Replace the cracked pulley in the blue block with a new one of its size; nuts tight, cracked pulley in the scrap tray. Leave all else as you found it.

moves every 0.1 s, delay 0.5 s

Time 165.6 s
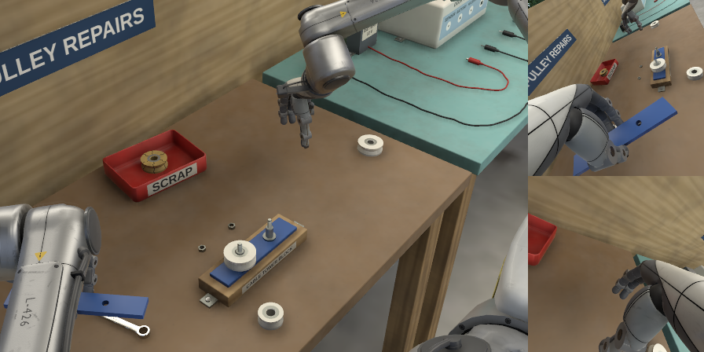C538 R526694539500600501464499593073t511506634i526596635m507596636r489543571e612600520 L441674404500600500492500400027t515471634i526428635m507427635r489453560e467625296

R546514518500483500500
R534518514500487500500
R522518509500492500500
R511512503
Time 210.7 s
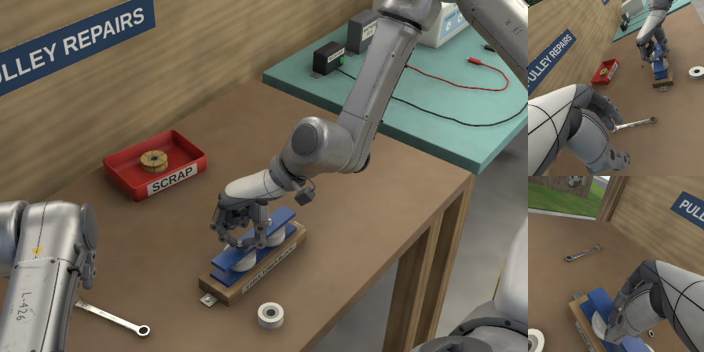C538 R494700458495599486400495502002t518538622i519563624m507548568r489546561e579597506 L440674406500600500492500400043t514479634i526420635m507419635r489457571e465625299

R501500500499443499500m500500506r500499505
R501499500500443499500t500499501r500500503
R501499499500444499500
R501499498501444499500r500500501e453520454
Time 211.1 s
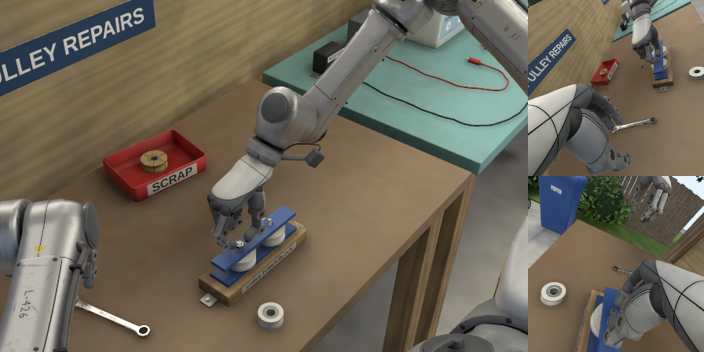C538 R494699458506599488430495428010t517532622i518570624m507547572r489545564e575606508 L440674406500600500492500400043t514479634i526420635m507419635r489457571e466624298

R501499498501444499500
R502498498501443499500
R502499498501443499500
R502499499501443500500m500500501e476496455
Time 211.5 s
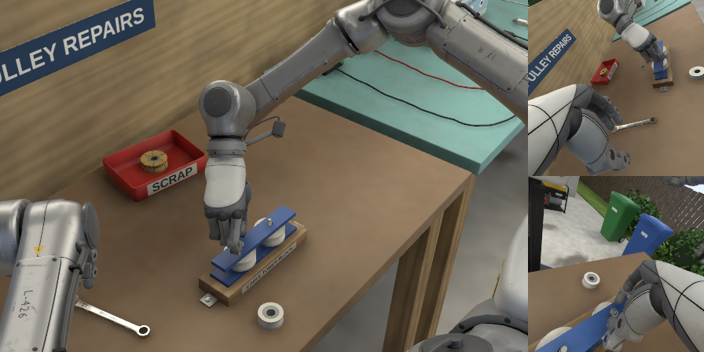C538 R494699459513599495505494400012t516531622i518571624m507547579r489543570e557616497 L440674406500600500492500400043t514479634i526420635m507419635r489457571e466624298

R503499499501444500500
R504498499502444499500
R503498499502444499500
R503498500501443500500e500469477
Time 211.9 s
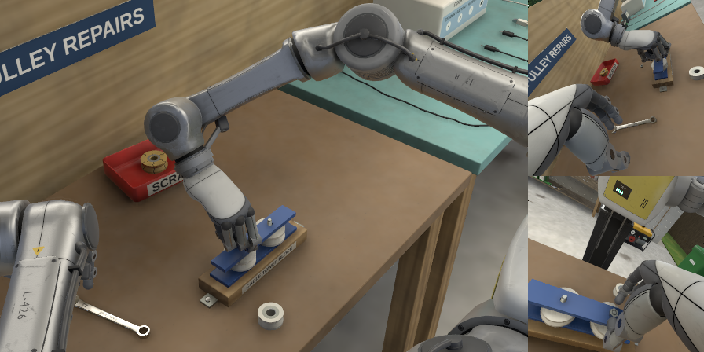C538 R494699458512599506576494435012t516530623i518571624m507547579r489543571e542620478 L440674406500600500492500400043t514479634i526420635m507419635r489457571e466624298

R503499500501443500500e505469487
R503499501501444500500
R502500501501444500500
R502500501500444500500
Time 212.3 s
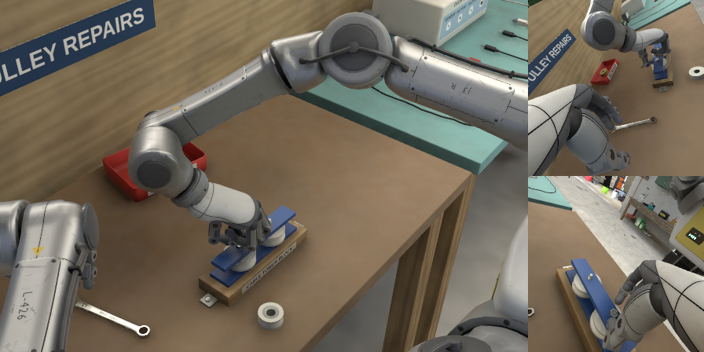C538 R494699458504599513599495511012t516530623i518571624m507547580r489543571e538611466 L440674406500600500491500400043t514479634i526420635m507419635r489457571e466624299

R503500501500444500500
R503500500500444500500e520474512
R503500500500456500500
R502499499500479500500
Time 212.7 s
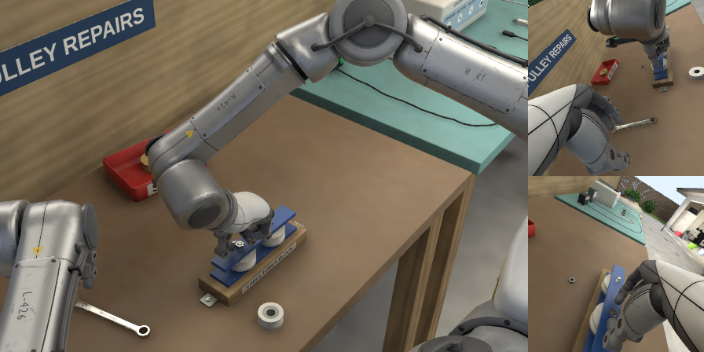C538 R494700458492599512560495580012t516530623i518571624m507547580r489543571e542597463 L440674406500600500492500400043t514479634i526420635m507419635r489457571e465624299

R501499500500495501500
hold
hold
Rt501504500i500497500
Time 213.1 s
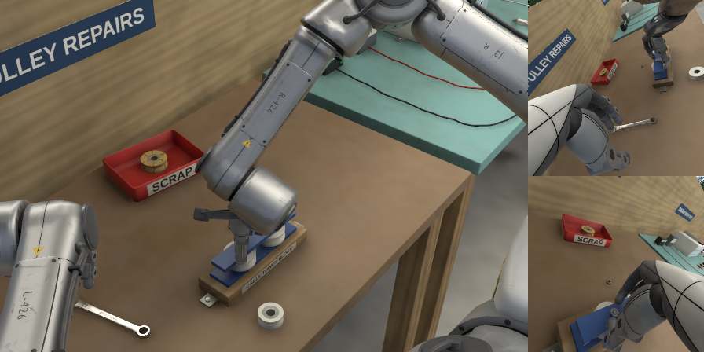C538 R494700458486599503483495598012t516530623i518571624m507547580r489543571e550586467 L440674406500600500492500400043t514479634i526420635m507419635r489457571e465625299

Rt501506500i500495500
hold
Rt501506500i501495500
Rt501505500i501495500
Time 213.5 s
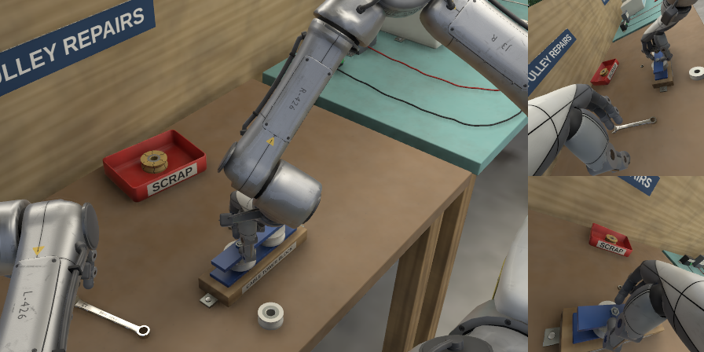C538 R494700458486599501473495596012t516530623i518571624m507547580r489543571e551586468 L440674406500600500492500400043t514479634i526420635m507419635r489457571e465625299

Rt501504500i501495500
Rt500502499i500499499
Rt500505498i500497498m500500498r500500498
R501500500500512500500i500496498m500500496r500500497
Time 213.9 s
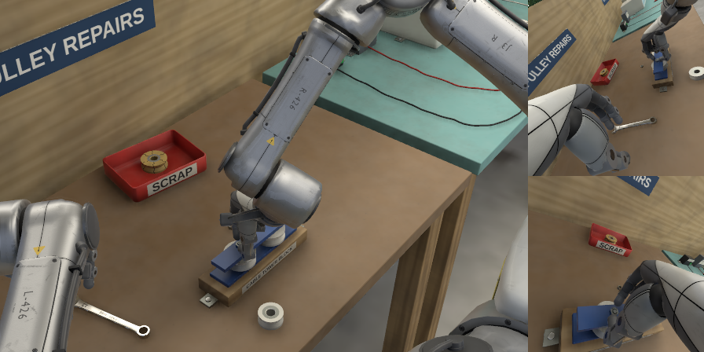C538 R494700458485599501474495596005t517536623i518567624m507547580r489543571e551586468 L440674406500600500492500400043t514479634i526420635m507419635r489457571e465624299

R501500500500533500500t500505499r500500497
R500500500500549500500t501506498i501496498m500500496r500500497
R500501499500555500500t501507498i501496498m500500497r500500497
R500501500500556500500i501495498m500500497r500500497
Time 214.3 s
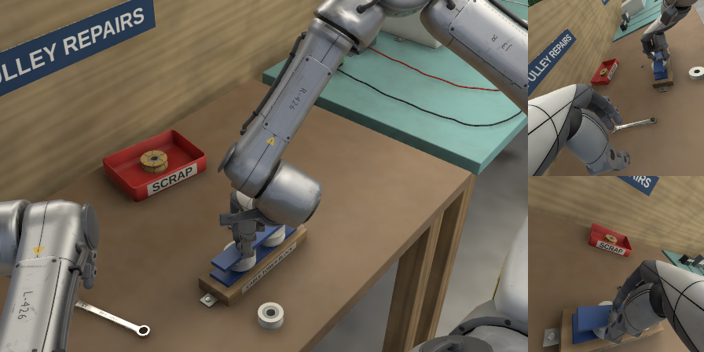C538 R494700458485599501474495596000t518540622i519563623m507547580r489543571e551586468 L440674406500600500492500400043t514479634i526420635m507419635r489457571e465624299

R500501501500556500500t501508497i501494497m500500497r500501497e483536496
R500501501500556500500t501507497m500500497r500501497
R500501501500555500500t501508497m500500497r500501497
R500501502499555501500
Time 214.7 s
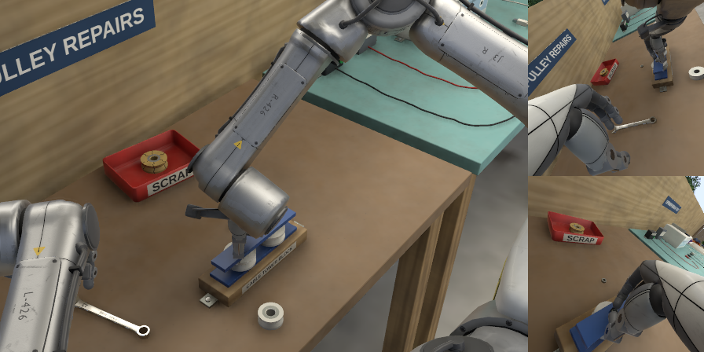C538 R494700458489599510534494594000t518540622i519563623m507547575r489543566e544595464 L440674406500600500492500400043t514479634i526420635m507419635r489457571e465625299

R500501502500555501500t501507497m500501498r500501498
R501501502500556500500
R501501503500556500500e509524527
R502501503500555501500t500507498m500501499r500501499
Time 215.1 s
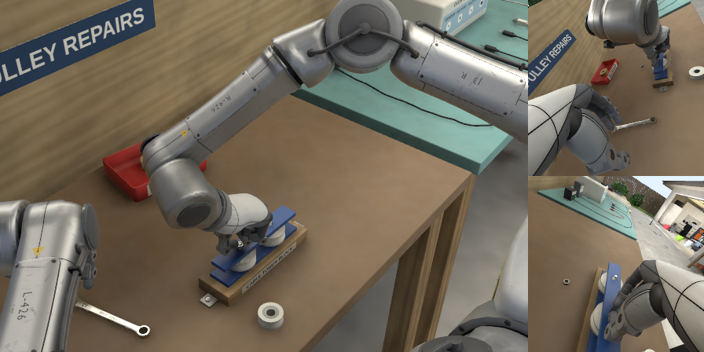C538 R494700458500599515591494540000t518540622i519563623m507547571r489544562e538609464 L440674406500600500492500400043t514479634i526420635m507419635r489457571e465624299

R502501503500555501500
R502501503499556501500
R503501503499556500500e534496545
R503501502499556500500
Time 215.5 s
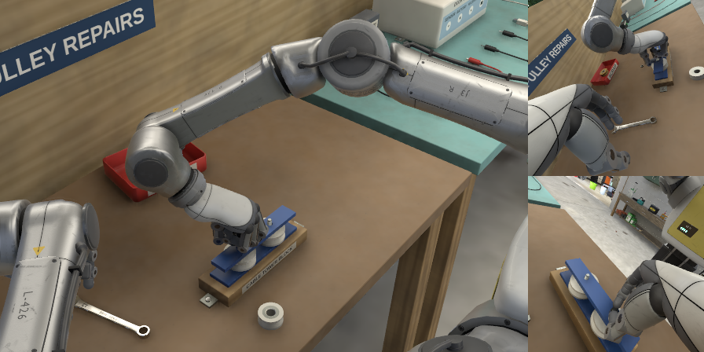C538 R494700458511599511592494462000t518540622i519563623m507548569r489545561e540620474 L440674406500600500492500400043t514479634i526420635m507419635r489457571e465624299

R503501502499556500500
R504500502499556501500
R504500501499556501500e544481530
R504500501499556501500
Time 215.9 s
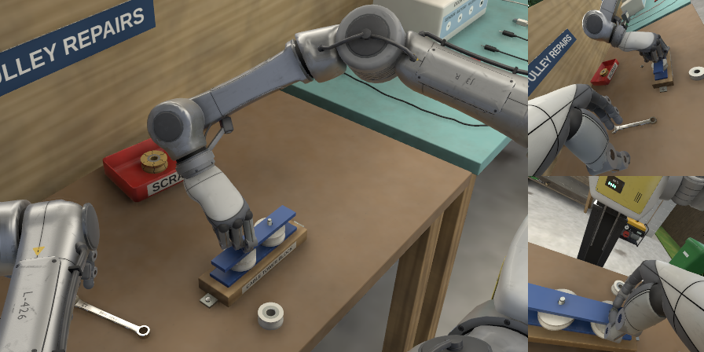C538 R494700458515599501537495407000t518540622i519563623m507549568r489546560e552620492 L440674406500600500492500400043t514479634i526420635m507419635r489457571e466624299

R504500500499556501500
R503500500499556500500
R503500499499556500500
R502500498500556500500
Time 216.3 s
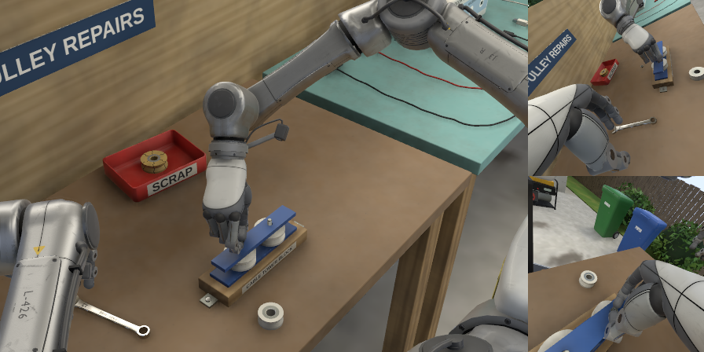C538 R494700458510599490458495409000t518540622i519563623m507549568r489546560e570612507 L440674406500600500492500400043t514479634i526420635m507419635r489457571e466624298

R502500498500556501500
R503500499501545501500t500504499i500497499e480487479
R503501499501527500500t500501500i500501500e487499491
R502501500501499499500t500500499i500501500e502510507
